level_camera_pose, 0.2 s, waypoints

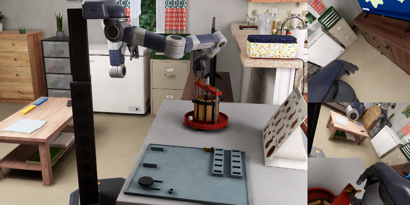R 249 460 1844, 0 100 1, -59 0 81, 17, tips 15 25 124, 15 70 125, 6 43 74, -10 40 65, -21 39 59. L -140 460 2360, 1 100 -9, -32 -8 -94, 96, tips 15 12 123, 21 -106 124, 4 -106 125, -13 -107 122, -28 -104 102. Base. Camera 715, 0 32 95, 100 1 0
R562615711500600501441500581017t500500500i500500500m500500500r500500500l500500500 L465615840501600491468492406096t500500500i500500500m500500500r500500500l500500500 B500500500

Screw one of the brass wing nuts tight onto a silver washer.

R562620711500600500441500581006t501505499i500495499m500501499r501500499l500501499 L465615840501600491468492405096
